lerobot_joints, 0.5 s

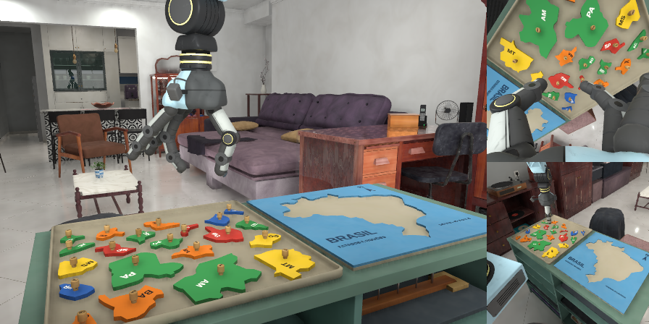R joints -6 38 6 106 -5 35 -13, 705 127 186, 2 2 -100, 88 48 3, 61, tips 0 -52 176, 30 125 157, 0 33 178, -30 125 157. Torso joints 580. Base. Camera 102 550 326, 73 -66 -19, -67 -74 -1
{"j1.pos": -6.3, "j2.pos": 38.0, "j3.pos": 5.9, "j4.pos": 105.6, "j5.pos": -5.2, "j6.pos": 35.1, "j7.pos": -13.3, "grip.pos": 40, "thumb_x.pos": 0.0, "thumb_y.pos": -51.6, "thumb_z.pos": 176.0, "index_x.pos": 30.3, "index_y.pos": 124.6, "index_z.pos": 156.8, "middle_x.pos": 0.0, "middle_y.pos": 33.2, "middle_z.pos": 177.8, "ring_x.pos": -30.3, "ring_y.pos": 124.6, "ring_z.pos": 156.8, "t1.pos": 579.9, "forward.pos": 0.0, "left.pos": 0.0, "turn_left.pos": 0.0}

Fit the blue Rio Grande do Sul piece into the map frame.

{"j1.pos": -4.1, "j2.pos": 44.0, "j3.pos": 0.4, "j4.pos": 98.9, "j5.pos": -0.5, "j6.pos": 34.8, "j7.pos": -3.6, "grip.pos": 19, "thumb_x.pos": 0.0, "thumb_y.pos": -30.2, "thumb_z.pos": 176.1, "index_x.pos": 30.3, "index_y.pos": 124.5, "index_z.pos": 157.1, "middle_x.pos": 0.0, "middle_y.pos": 21.1, "middle_z.pos": 177.9, "ring_x.pos": -30.3, "ring_y.pos": 124.5, "ring_z.pos": 157.1, "t1.pos": 579.9, "forward.pos": 0.1, "left.pos": 0.0, "turn_left.pos": 0.0}
